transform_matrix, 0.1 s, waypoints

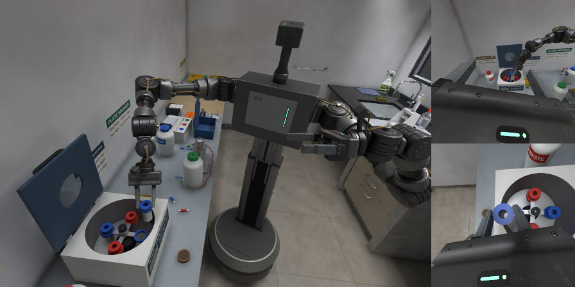R 679 -274 290, 49 32 -81, 55 -84 0, 42. L 547 158 643, 41 -91 -7, -87 -37 -32, 110. Base. Camera 1074 156 940, -76 -33 -56, -44 89 7
right matrix: 0.683 0.545 0.486 0.679 0.442 -0.838 0.319 -0.274 0.581 -0.003 -0.814 0.290; gripper: 0.042
left matrix: -0.268 -0.870 0.414 0.547 -0.195 -0.372 -0.907 0.158 0.944 -0.324 -0.070 0.643; gripper: 0.110
base: 0.000 0.000 0.000

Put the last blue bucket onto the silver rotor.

right matrix: 0.680 0.545 0.490 0.707 0.444 -0.838 0.317 -0.291 0.583 0.002 -0.812 0.250; gripper: 0.033
left matrix: -0.268 -0.870 0.413 0.548 -0.194 -0.372 -0.908 0.158 0.944 -0.324 -0.069 0.644
